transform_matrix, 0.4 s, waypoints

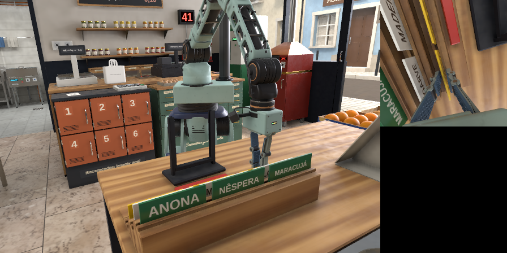R 548 192 49, 0 0 -100, -87 -50 0, 17. Base. Camera 1234 43 391, -96 -7 -29, -6 100 -4
matrix: 0.500 -0.866 -0.003 0.548 -0.866 -0.500 -0.002 0.192 0.000 0.004 -1.000 0.049; gripper: 0.017
base: 0.000 0.000 0.000

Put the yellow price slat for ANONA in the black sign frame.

matrix: 0.500 -0.866 0.003 0.548 -0.866 -0.500 0.003 0.192 -0.001 -0.004 -1.000 0.050; gripper: 0.001
